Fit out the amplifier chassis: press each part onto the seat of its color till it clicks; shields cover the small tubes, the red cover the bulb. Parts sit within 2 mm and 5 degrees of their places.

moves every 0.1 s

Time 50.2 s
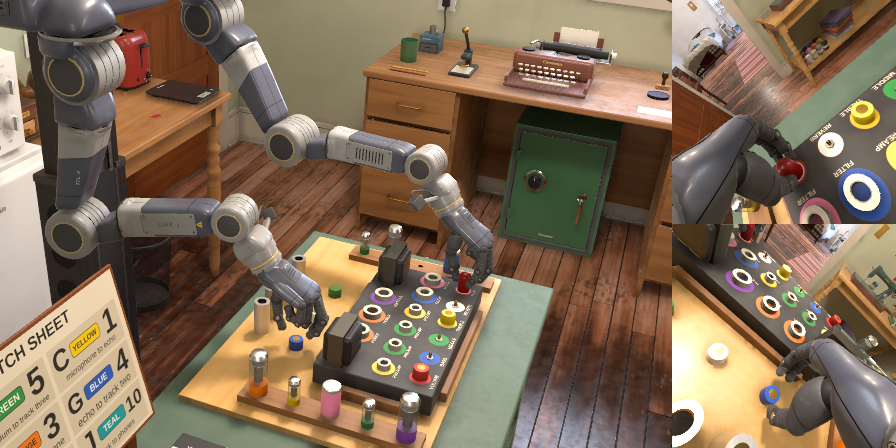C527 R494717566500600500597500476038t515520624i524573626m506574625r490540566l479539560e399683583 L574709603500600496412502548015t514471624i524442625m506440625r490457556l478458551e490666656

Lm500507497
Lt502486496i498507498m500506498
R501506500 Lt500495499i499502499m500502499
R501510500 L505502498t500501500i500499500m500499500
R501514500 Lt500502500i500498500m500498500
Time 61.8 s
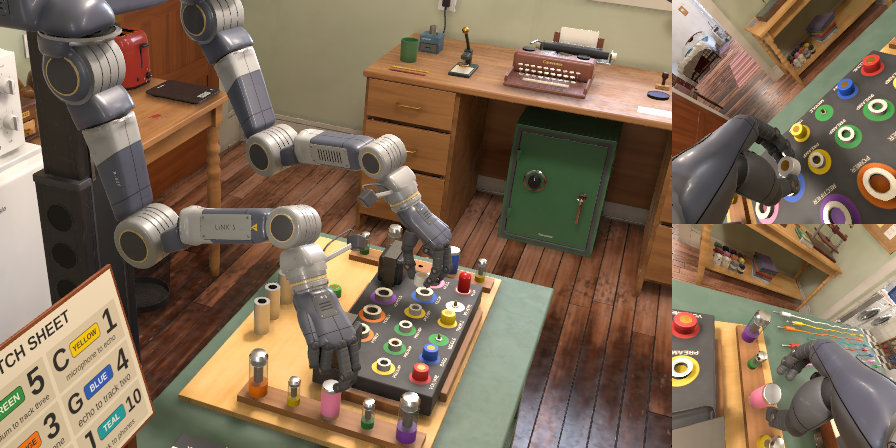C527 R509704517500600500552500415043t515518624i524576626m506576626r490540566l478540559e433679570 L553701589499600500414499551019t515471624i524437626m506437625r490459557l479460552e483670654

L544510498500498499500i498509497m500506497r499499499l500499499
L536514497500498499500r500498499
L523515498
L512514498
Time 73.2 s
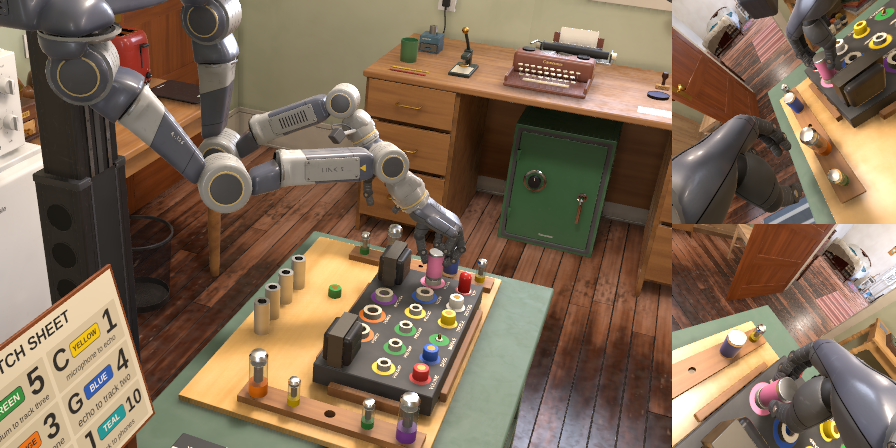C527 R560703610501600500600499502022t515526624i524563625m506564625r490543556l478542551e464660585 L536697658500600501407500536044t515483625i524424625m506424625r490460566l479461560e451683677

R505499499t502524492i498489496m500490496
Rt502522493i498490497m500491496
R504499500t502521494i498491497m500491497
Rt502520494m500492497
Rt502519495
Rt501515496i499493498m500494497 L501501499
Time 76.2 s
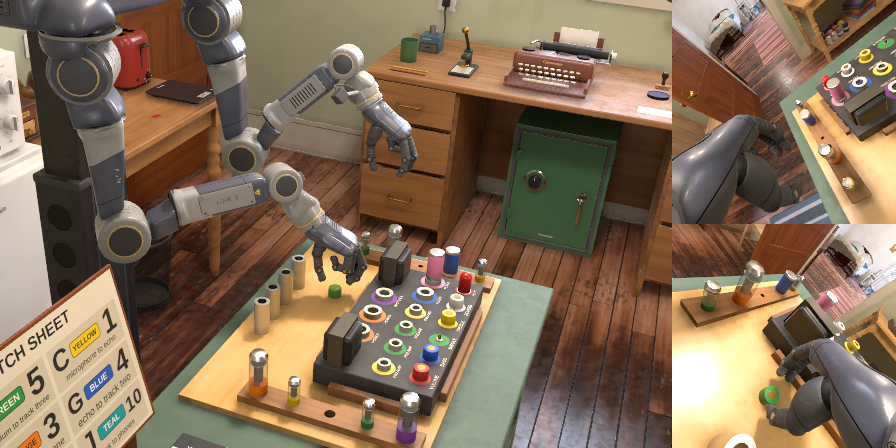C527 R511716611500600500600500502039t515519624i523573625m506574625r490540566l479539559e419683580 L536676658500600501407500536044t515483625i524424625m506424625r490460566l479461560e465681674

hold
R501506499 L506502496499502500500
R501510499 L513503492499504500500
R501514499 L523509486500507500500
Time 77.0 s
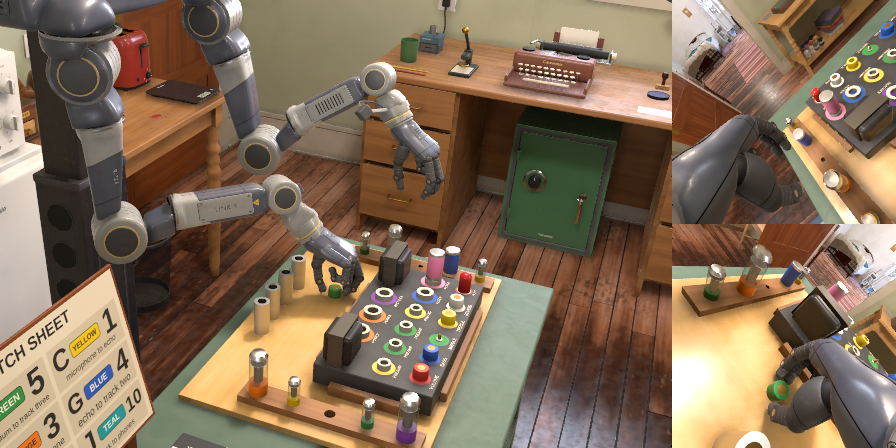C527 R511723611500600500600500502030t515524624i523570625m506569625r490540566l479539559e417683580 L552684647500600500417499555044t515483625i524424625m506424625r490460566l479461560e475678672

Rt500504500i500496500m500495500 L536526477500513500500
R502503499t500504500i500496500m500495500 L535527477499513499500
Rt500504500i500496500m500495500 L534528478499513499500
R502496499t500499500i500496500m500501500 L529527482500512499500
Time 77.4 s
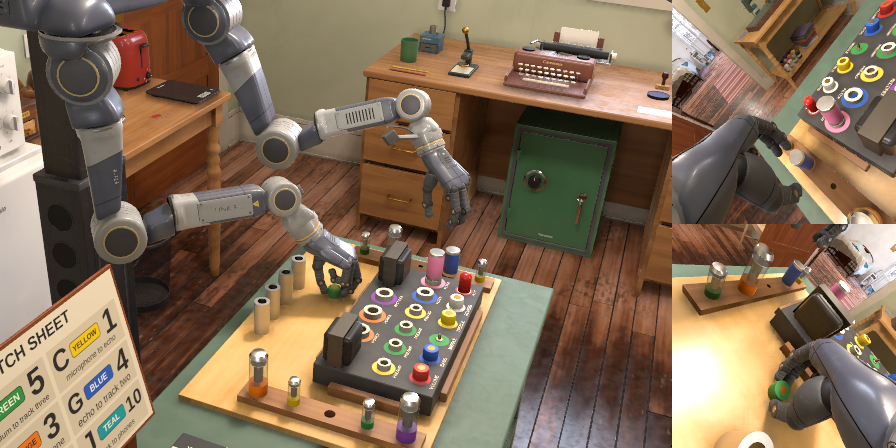C527 R511723611500600500600500502022t515527625i523565625m506565626r490540566l479539559e417683580 L566695637499600500429499571044t515483625i524424625m506424625r490460566l479461560e485673670

R502487499500501500500i500496500 L523525486500509499500
R504475496500502500500t500504499i500499500m500497499 L515519491499506499500
R507465493500503501500t501511497i500499499m500494498r500500499l500501499 L508513495499504499500
R513462487500504501500t501512497i500498499r500500497l501500497 L505508498
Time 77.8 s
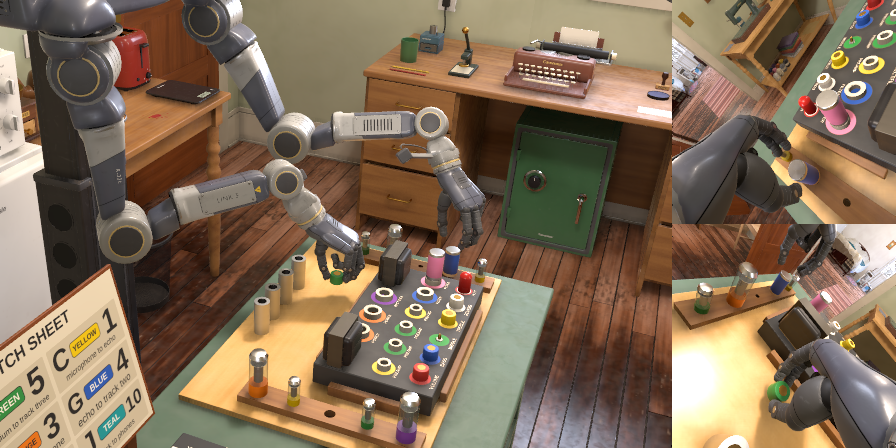C527 R512712610500600500600500499021t515527624i524564625m506564625r490540566l479539559e420683580 L572703633500600500437500578044t515483625i524424625m506424625r490460566l479461560e490670669

R520464480500504500500t501509498m500496499
R526471474500504500500t500509498i499496499m500495498r500500497l501500497
R530479469500504501500t501510498i499495499m499494498r500500497
R533487466500504501500m499493498r500500497l500500498
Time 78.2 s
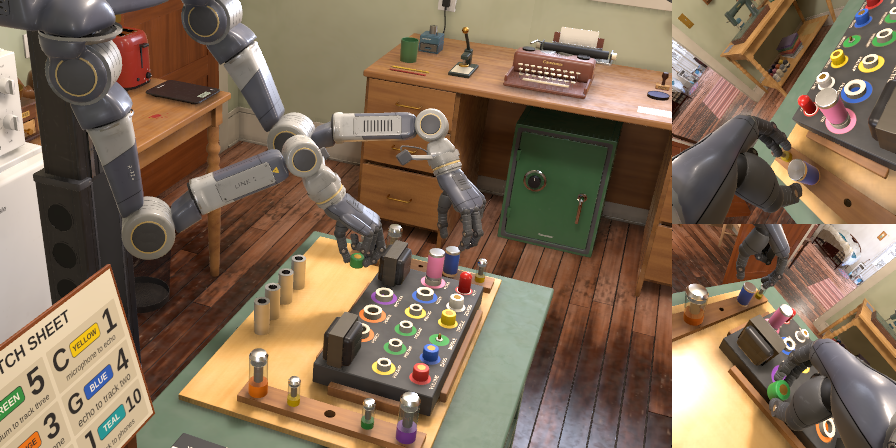C527 R520699601500600500600500493020t515529624i524564625m507564625r490540562l479539556e432680580 L572704633500600500437500578044t515483625i524424625m506424625r490460566l479461560e490670669

R535492465500504500500t501511498r500500497l500500498
R535498465499504499500t501512497r500500497l500500498
R535503464499504499500l500501498
R535507464500504500500t501513496i499494498m500493497r499501498
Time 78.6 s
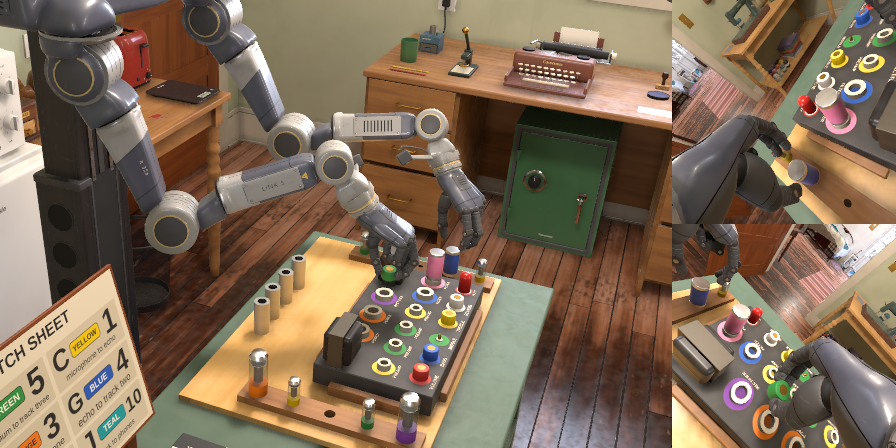C527 R537696583500600500599500486020t515529624i524564625m506564626r491540559l479539553e444675577 L572704633500600500437501578044t515483625i524424625m506424625r490460566l479461560e489670669

R536509464500504500500t501514496i499493498m500492497l500501499
R536513465500504499500l500501499
R534516466500505499500r500501499
R530518471500504500500l500501499
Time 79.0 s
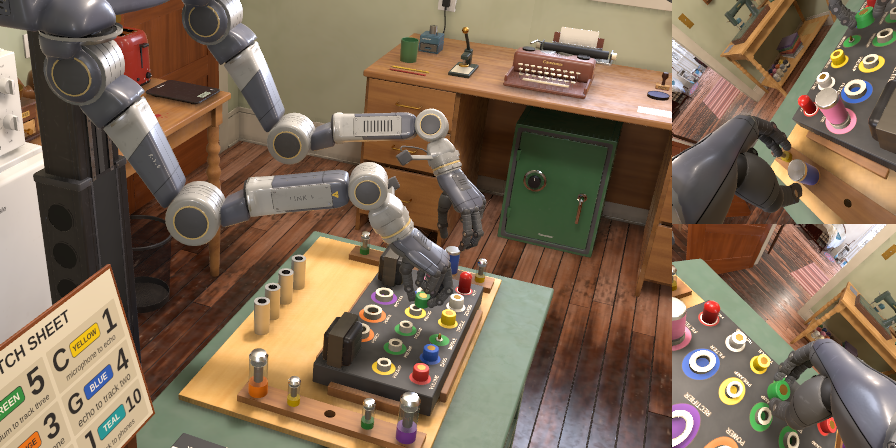C527 R551700568499600500598501479019t515529624i524563625m506564626r490541557l478541552e454668573 L572704633500600500437501578044t515483625i524424625m506424625r490460566l479461560e489670669

R525519477499503499500
R518517485499502499500t500514496r500501499
R511513492
R507508496
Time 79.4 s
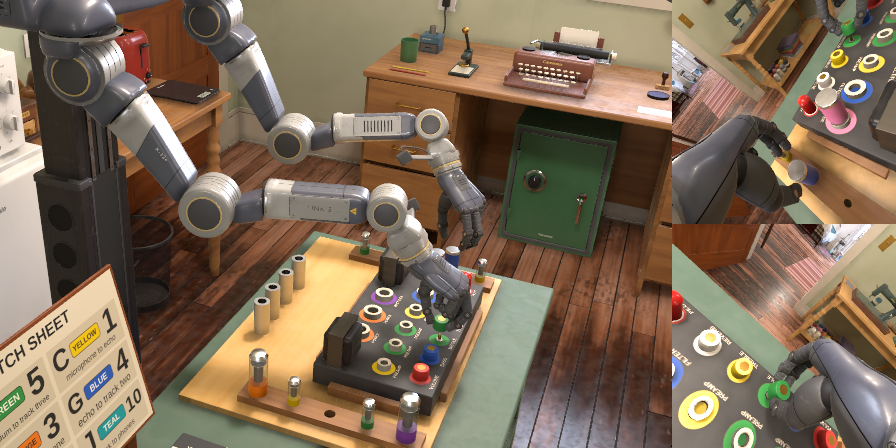C527 R557706561500600500597500476019t515529624i524563625m506564626r490542556l478541551e459663571 L572704633500600500437501578044t515483625i524424625m506424625r490460566l479461560e489670669

hold
R504503499
hold
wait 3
L504502498
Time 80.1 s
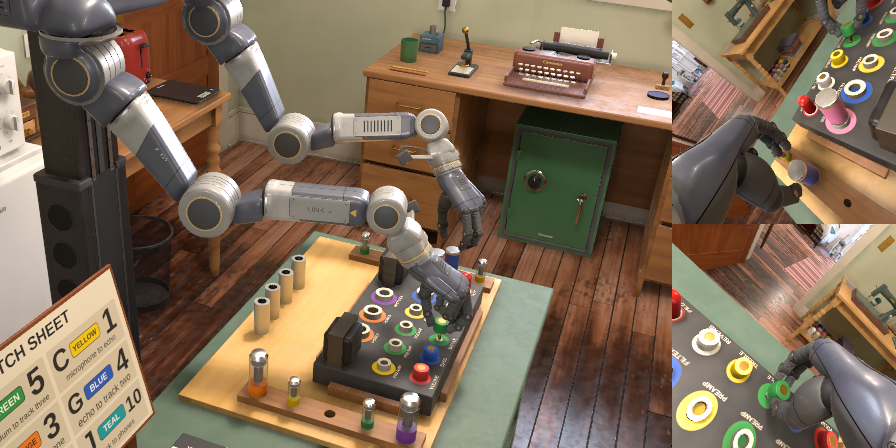C527 R557707561500600500597500476019t515529624i524563625m506564626r490542556l478541551e459663571 L572704633500600500437500578044t515483625i524424625m506424625r490460566l479461560e489670669

hold
hold
hold
R504505499496500499500
R504508500493500498500
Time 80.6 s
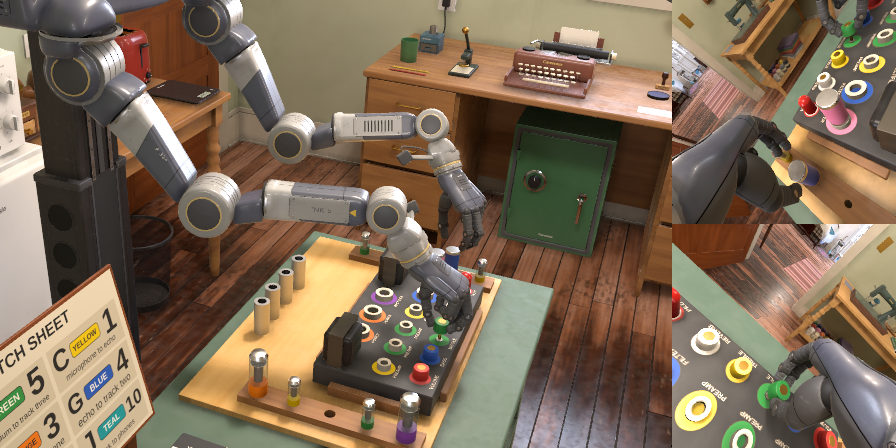C527 R557707560501600497597499476019t515529624i524563625m506564626r490542556l478541551e459664571 L572703633500600500437500578044t515483625i524424625m506424625r490460566l479461560e490670669

R504512501495500499500
R504514499
R504513499
R504510499
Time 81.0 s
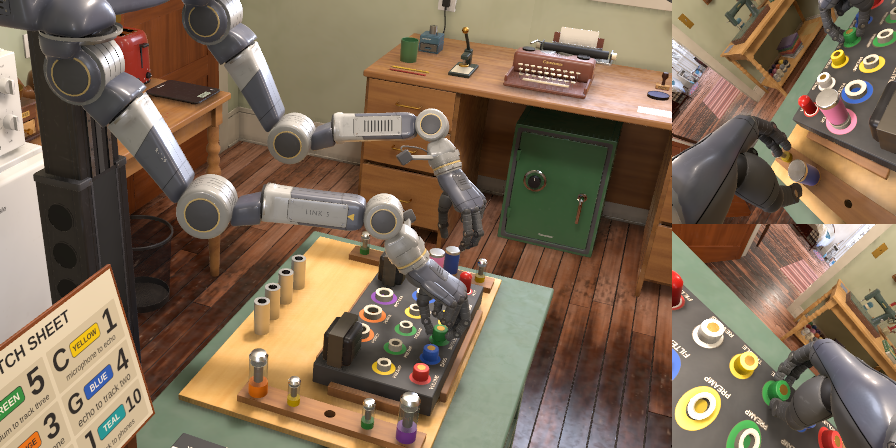C527 R557711561501600493597497476019t515529624i524563625m506564626r490542556l478541551e458665572 L572703633500600500437501578044t515483625i524424625m506424625r490460566l479461560e490670669

hold
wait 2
Rt501508498i499496499m500495498
R504504499t500501500i500499500m500499500
R504503499t500499500i500501500m500501500
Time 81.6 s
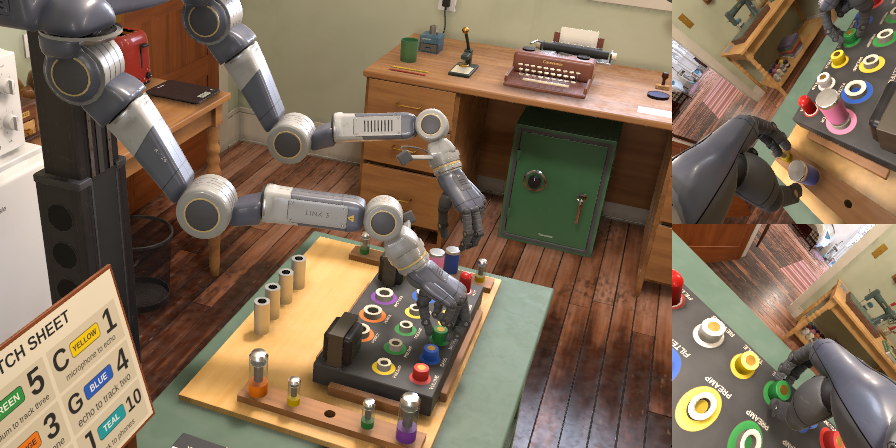C527 R557711561502600493597497476020t515528624i524563625m506564625r490542556l478541551e458665572 L572703633500600500437501578044t515483625i524424625m506424625r490460566l479461560e490670669

R503502499t500498500i500503500m500503500
R504498498501500501500t500497500i500504500m500504500
R504493498503500502500t500497500i500504500
R505491498505500502500m500503500r500499501l500499501
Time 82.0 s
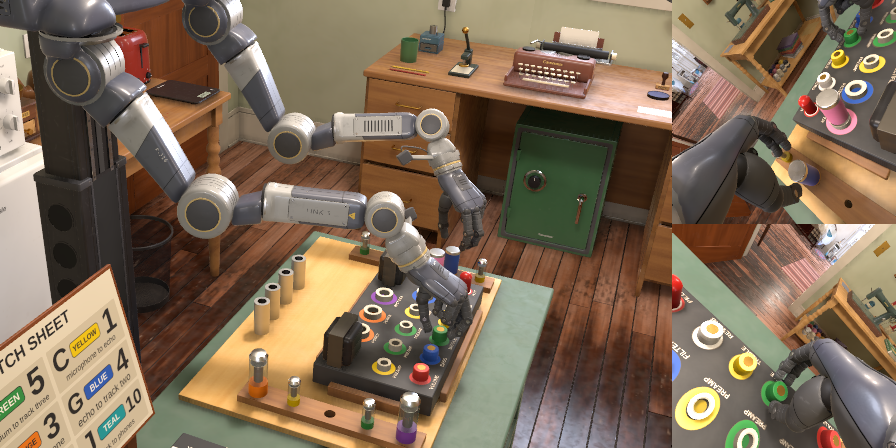C527 R557709561500600495597499476027t514525624i524567625m506568626r490542556l478541551e459664572 L572703633500600500437501578044t515483625i524424625m506424625r490460566l479461560e490670669

R505493497506500502500t501506500i500495500m500495500r500498510l501498509
Rt501508500i500493500m500493500
Rt502514497i499494499m500493498r500500506l501499505
R504504499t500502500i500497500m500496500r500500502l500500502
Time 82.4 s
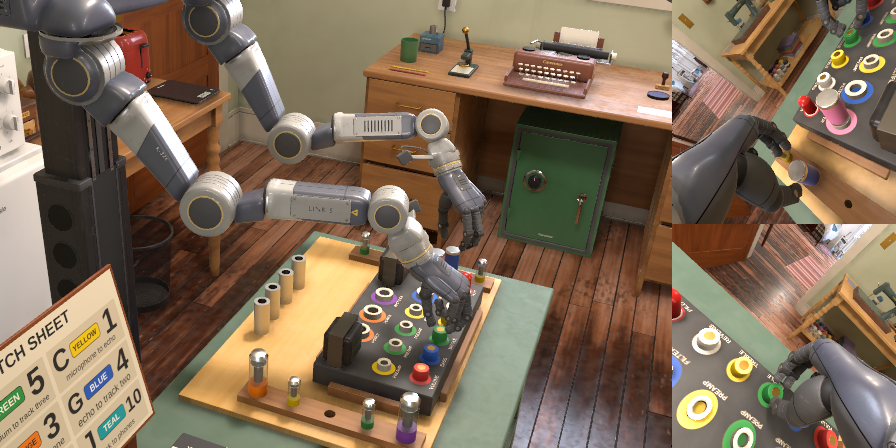C527 R557707560498600500597502476014t515533624i524562625m506562625r490540565l479539559e460663571 L572703633500600500437501578044t515483625i524424625m506424625r490460566l479461560e490670669

Rt500502500i500495500m500495500
R505504499i500496500r500500501
R505505499t500503501i500496500
R503510499t500504499i500497499m500497499
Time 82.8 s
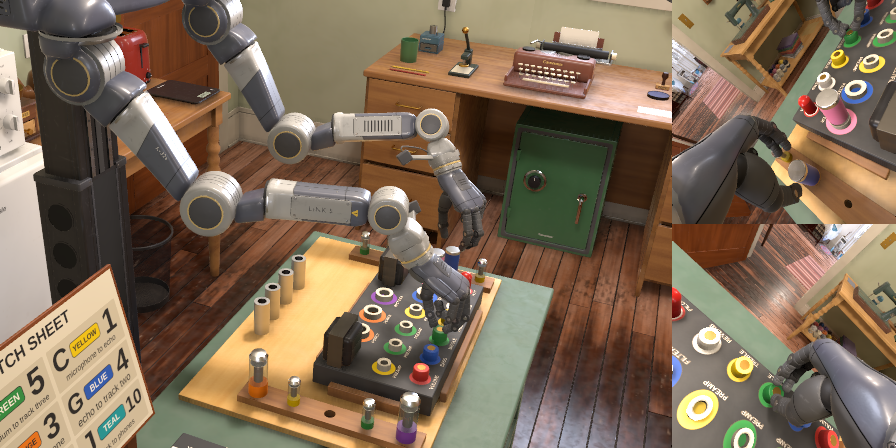C527 R557707561499600500597501476008t516535624i524558625m506557625r490540566l479539560e460663571 L572703633500600500437501578044t515483625i524424625m506424625r490460566l479461560e490670669

R501515499t502521492i498489496m500489495r500500498l500500498
R499519499t504533483i497483493m499484492r500500497
R499522498t503527488i497486494m499489495r500500497l501500497
R499525497t503516494i497489496m500499500r500500497l501501497
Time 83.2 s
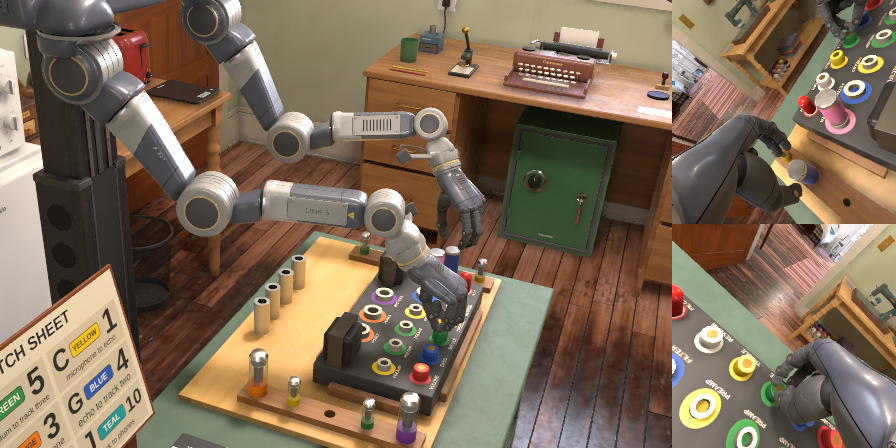C527 R557708561501600500597499476000t513540622i526557625m504547620r490540564l479539558e459663571 L571703634501600499437501578044t515483625i524424625m506424625r490460566l479461560e490670669

R500527497t503510497i496492497m501502502r500500497
R499527496t503507498i498493498m501503502r500500497l500500498
R499527496t504504499i498495499m501503502r500500497l500500498
Rt504502500i499496499m501504502l500500498
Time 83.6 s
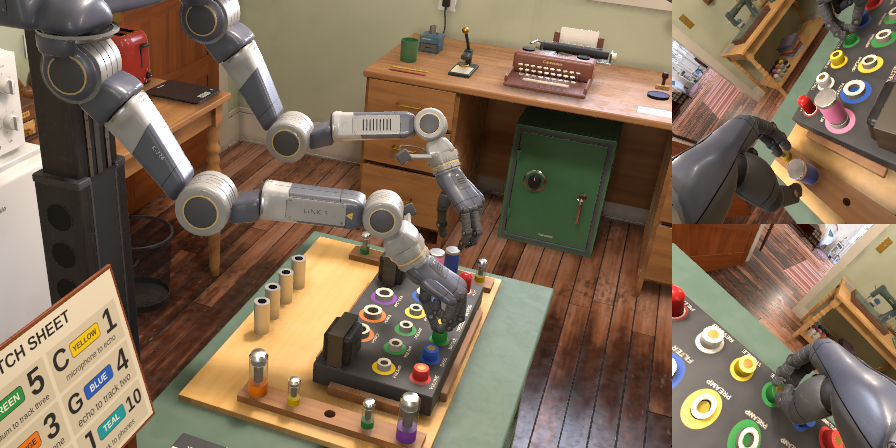C527 R557708561502600500597498476000t512539623i524557625m505549622r490540561l479540555e459663571 L572703634501600499437501578044t515483625i524424625m506424625r490460566l479461560e490670669

Rt503501500i499497499m501505502r500501498l500501498
Rt503500500i499498499
R499528494t503501500r499502500l500500501
R499527493t503504500i498496499m500502502l500500501
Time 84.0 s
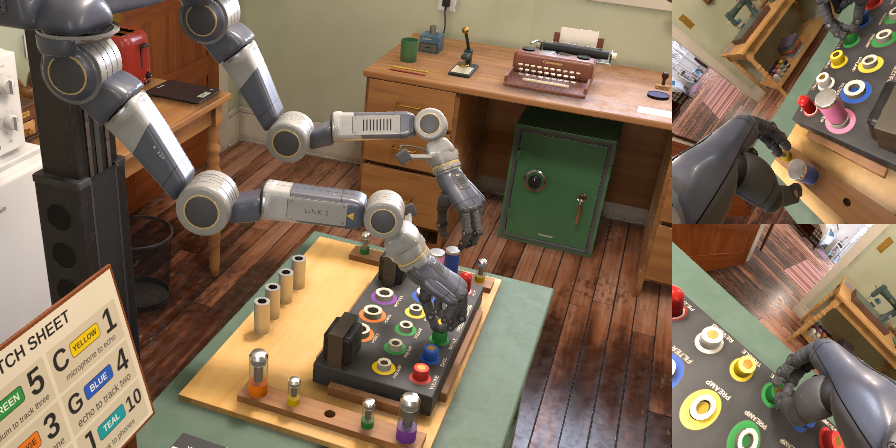C527 R557708561501600500597499477000t512538622i524556625m506550622r490541558l479541553e459663571 L572703634501600499437501578044t515483625i524424625m506424625r490460566l479461560e490670669

R499527493t504510498i498494498m500500501r500501500l500501500
Rt505517494i497490496m500497499r500501499l500501499
Rt505515495i498491497m500498499r500501498l500501498
Rt504512496i498492497m500499500r500501498
R500526493t504509498i498494498m500501501 L505505497
R501520495t503507498i498495498m500502501l500500499 L505509497
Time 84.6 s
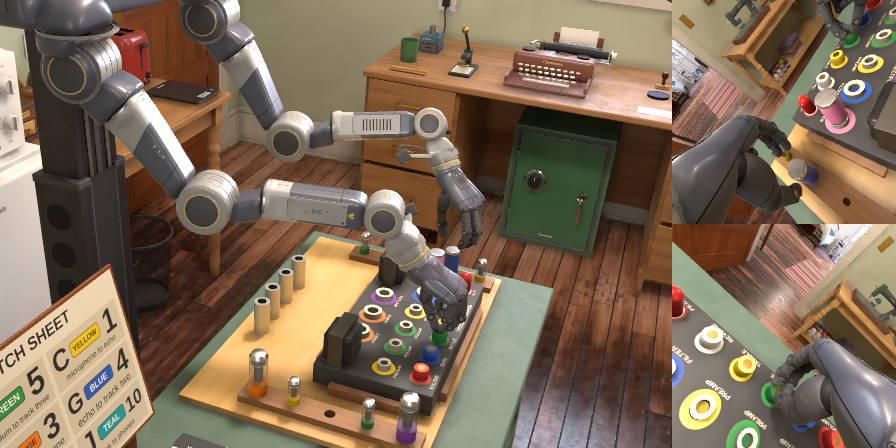C527 R557708561501600500597499477000t513538623i525556625m506549622r490543557l478542552e460663571 L572703634501600499437501578044t515483625i524424625m506424625r490460566l479461560e490670669

R503512496500501503500t503506498 L504513498t500495500i500504500m500504500
R503502496500502502500t503502500i499498499m500505502r500499501l501499501 L504520498t500494500i500505500m500505500
R502491494500504501500t503498501i499502500m500508503r500498504l501499503 L503524499m500505500
R495481484500510500500t502486501i500512500m500518502r500498508l501497506 L502519499t500495500i500504500m500505500
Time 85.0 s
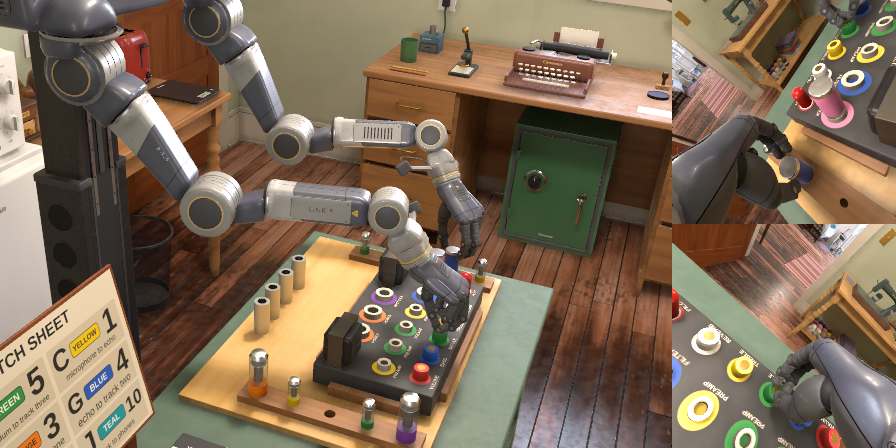C527 R557706560498600501596502473001t515539623i524556625m506554624r490542558l478541553e460663571 L572711633500600500438500578034t515477625i524428625m506429625r490460566l479461560e489671669

R486479475500515500500t500483501i500514500m500517501l501498506 L501512499t500495500i500504500m500505500
R481485469499517500500i500511500 L501508499t500495500i500504500m500505500
R480491465499518500500r500500502l500500502 Lt500495500i500504500m500505500
R480496462500518500500r500500502l500500502 L504505499t500500499i500504500m500500499
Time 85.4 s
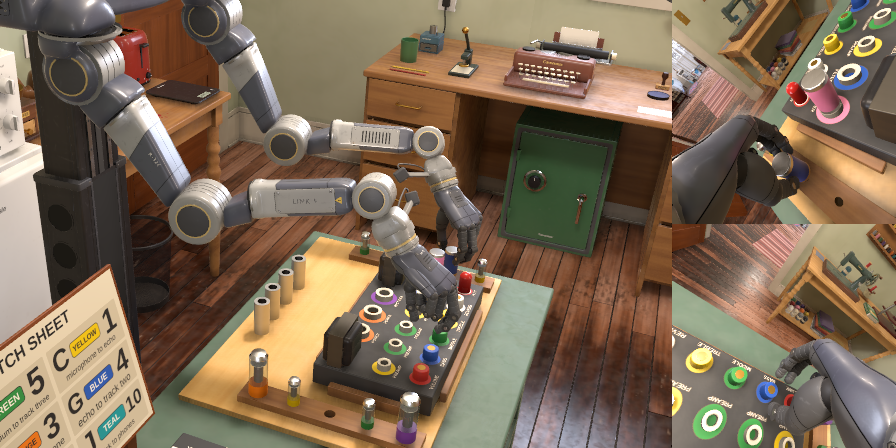C527 R548698548499600500587501450032t515523624i524570625m506571625r490541565l479539558e455667570 L572713633500600499437501578026t515474625i524432625m506433626r490460566l479461560e488671670

R480498462500518501500l500500501 L504504499t500496499i499501500m500502499
R480500462500518501500 L503497499t501490497i499502499m500504498r500500498l500500498
R480502463500518500500 L503486498t501485496i499504498m500507498r500500497l501500497
R479503462499518500500 L501470495500497500500t501489498i499504499m500506499
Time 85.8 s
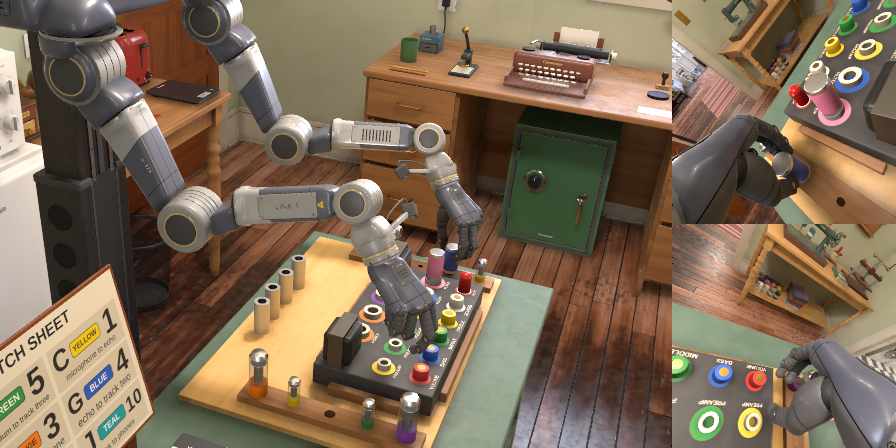C527 R537697531500600501569501428033t515522624i524571625m506571625r490541566l479539560e451669568 L572710633500600500437500578025t515472624i524433625m506433625r490460564l478461558e488671669

R479504462499517500500 L499457490501493501500m500506498r500500497l501499497
R480507462499517500500 L495454482501491501500i499505499r500500497
R482511465500517501500 L492457475500491500500t500488497m500507498l501500498
R487516474500514501500 L488464467500491500500t501486496i500506498r500500497l500500498
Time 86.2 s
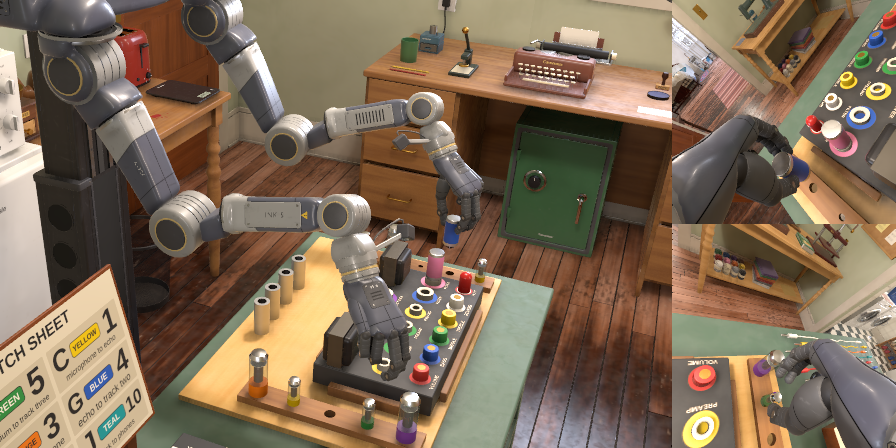C527 R527699516500600501548501412033t515522624i524571625m506571625r490541566l479539560e449670566 L568690626500600500428500570024t515472625i523433625m506433625r490460561l479460555e489670666

R493518483499509500500 L486470461500492501500t501485496m499507498l500500498
R498518492500505500500 L483481455500492501500m499508497r500499497l500500498
R502515497 L482493453500491500500i499506499l500499498
R503510499 L483510456500491500500m500508497r500499498
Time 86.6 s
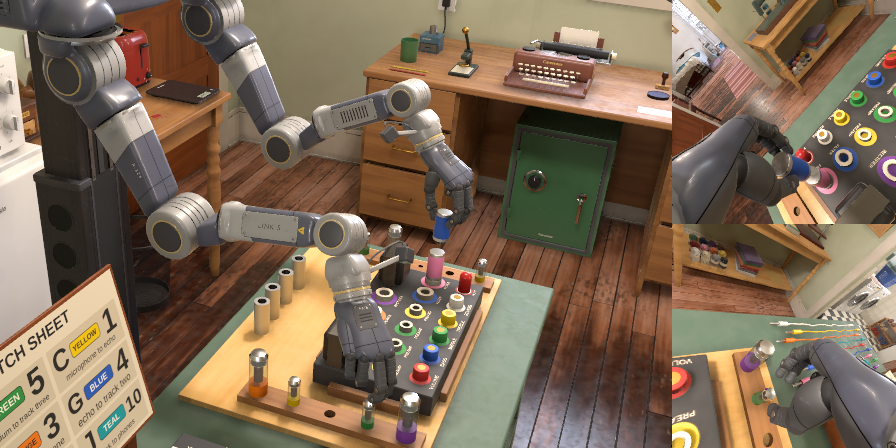C527 R524705511500600501539501408033t515522624i524571625m506571625r490541566l479539560e448671565 L559680608500600500420500560024t515472624i524433625m506433625r490459558l478460553e488669658

L487525463500492500500
R504503500 L492536475500493500500t500488497i499505499m500507498r500499499l500499499
L497538486499494500500t500491498i499504499m500506498
L501530494499496500500r500499499
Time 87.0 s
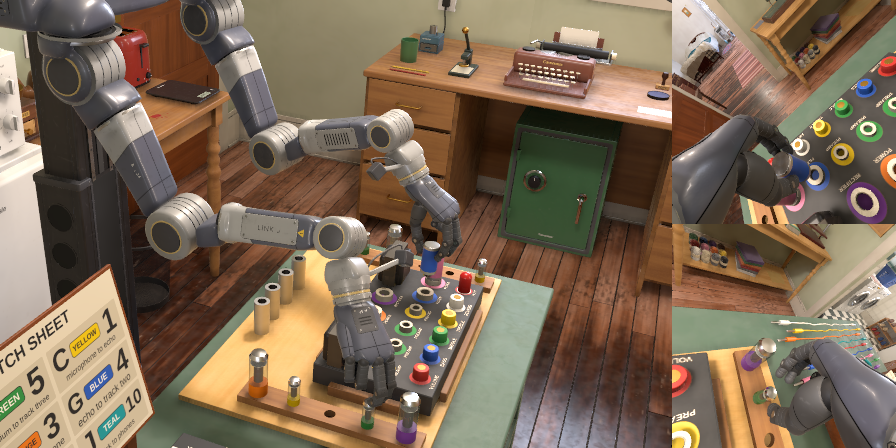C527 R524706511500600501540501408033t515522624i524571625m506571625r490541566l479539560e448671565 L554693596500600500413500550024t515472624i524433625m506433626r490458557l478458551e482671656

L502520498500498500500r500499499
L502511499
hold
hold
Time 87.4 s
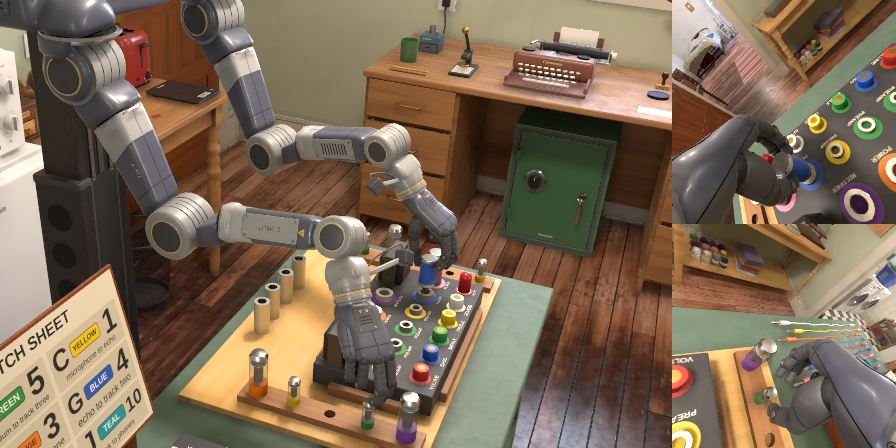C527 R524706511500600501540501408033t515522624i524571625m506571625r490541566l479539560e448671565 L554698596500600500413500548024t515472625i524433625m506433626r490458556l478458551e481672656

L503505499
L504507499
L504509499
L503510499
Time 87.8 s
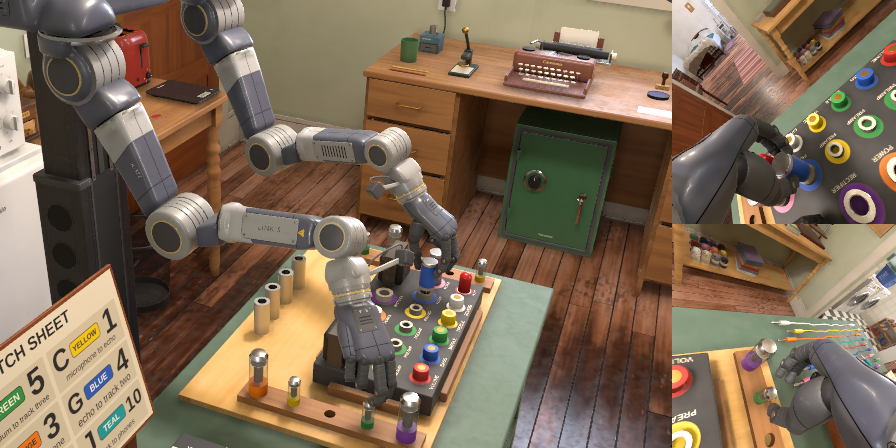C527 R524706511500600501540501408033t515522624i524571625m506571625r490541566l479539560e448671565 L554700596500600500413500548024t515472625i524433625m506433625r490458556l478458551e481672657

L503509499
L502508499t499489497r499499500
Lt500488497i499505499
Lt500486496m500507498
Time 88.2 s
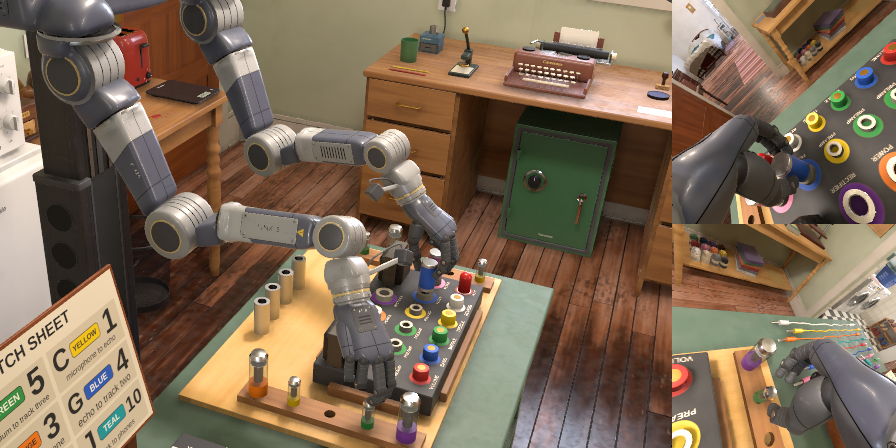C527 R524705512500600501540501408033t515522624i524571625m506571625r490541566l479539560e448671565 L554700596500600500413500548024t514472624i524433625m506433625r490457556l478458551e480672657

L503507499
hold
L502508499t501482495i499508498m500509497
L502511500t503470488i498514495m500516493r500500501l501500501
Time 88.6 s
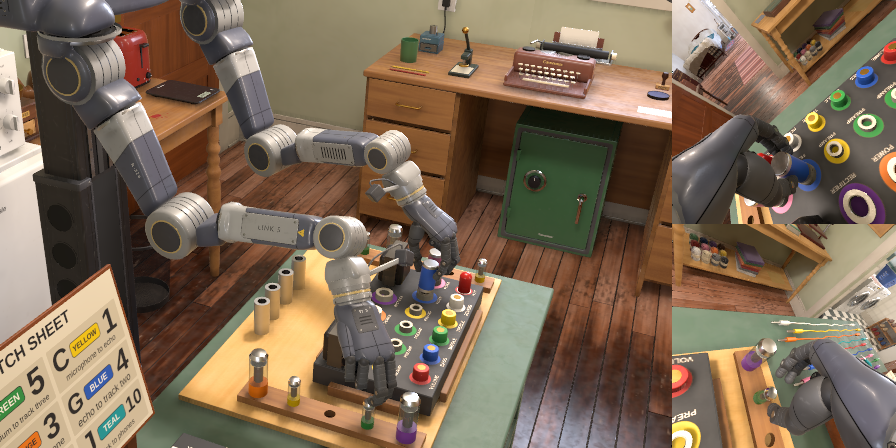C527 R524706511500600501540501408033t515522624i524571625m506571625r490541566l479539560e448671565 L555701596500600500413500548023t514472624i523433625m506433625r490457556l478458551e480673657

L501515501t505461482i498519493m499520490
L500518501m499521491
L499521501r500500499l500500499
L500521501
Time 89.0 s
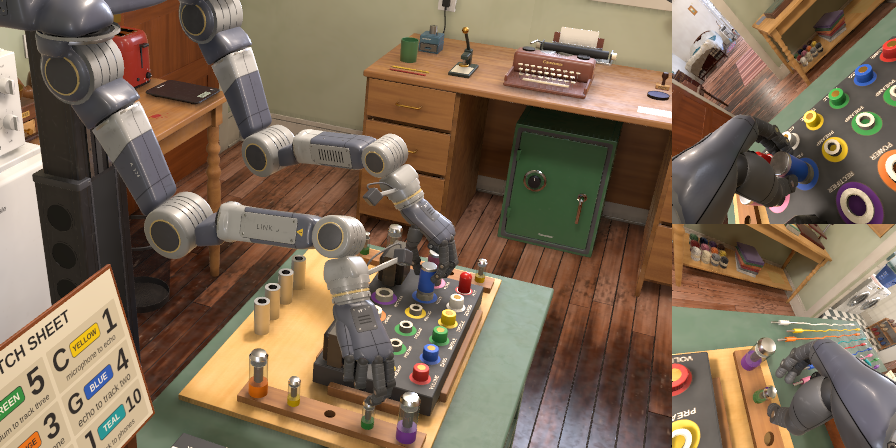C527 R524705512500600501540500408033t515522624i524571625m506571625r490541566l479539560e448671565 L554703596502600499413502548022t514471624i524435624m506434625r490457557l478458551e479673658

L500522502t506461481m499520491
L501522502
hold
hold
L502514501t505467486i497514496m501516494
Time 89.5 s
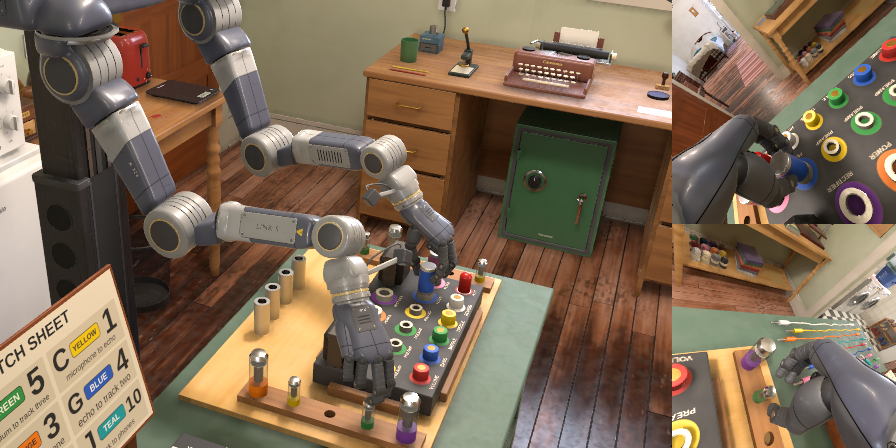C527 R524705512500600501540500408033t515522624i524571625m506571625r490541566l479539560e448671565 L554703596502600499413502549021t514471623i524435624m504434624r490457556l478458551e479673658

L504506500t504471489i497512497m501514495
L504502500t503475491i498510497m501512496
L504498499t503477492i498509497m500511496
L504498499t503478493i499508498m500510496
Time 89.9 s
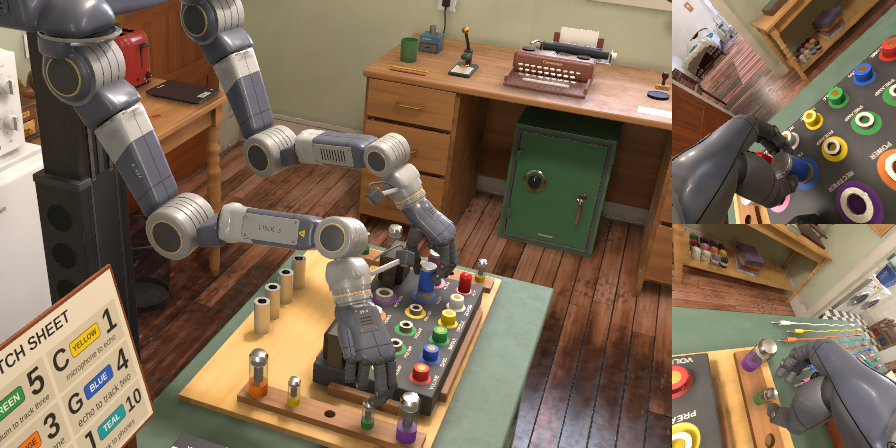C527 R524706511500600501540501408033t515522624i524571625m506571625r490541566l479539560e448671565 L554702596500600500413500549023t514471624i524434625m506434625r490457556l478458551e480673657

Lt502480494
Li499507498m500510496
Lt502481494
R503503499 Lt501486497i499505499m500507498
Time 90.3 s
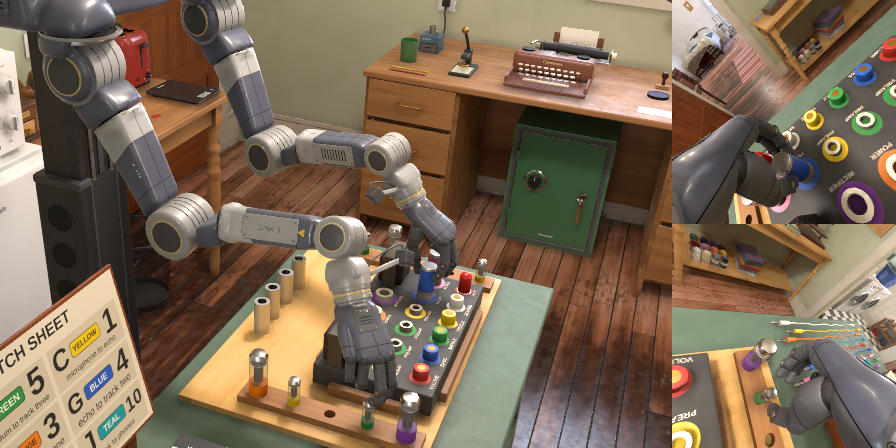C527 R524706511500600501540501408033t515522624i524571625m506571625r490541566l479539560e448671565 L554702596500600500413499549023t515472624i524434625m506434625r490457556l478458551e480673657

R503507499 L503500499t500495499i500502500m500502499
R503512499t500503500i500497500m500496500 L503501499t500501500i500499500m500499500
R503519498t500504500i500496500 L503502499t500502500i500498500m500498500
R503523498t500504500i500496500m500496500 L503502499t500503500i500497500m500497500
